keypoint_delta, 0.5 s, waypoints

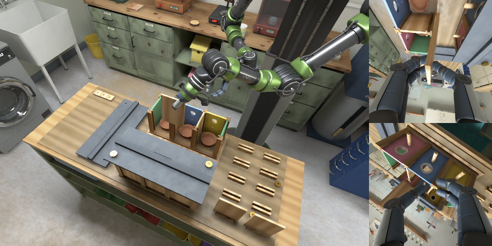R 163 701 756, -53 71 -47, 81 58 -5, 22, tips 0 -20 145, 12 19 147, -12 19 146. L -9 598 578, -42 86 30, -47 8 -88, 3, tips 0 10 145, 12 -10 146, -12 -9 147. Base. Camera 936, 3 78 62, 100 -4 0

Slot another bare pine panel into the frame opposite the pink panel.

R500500500504504499497498499t500499500i500499500m500500500 L446496555504501503499501495t500487494i500510496m500512495 B500500500
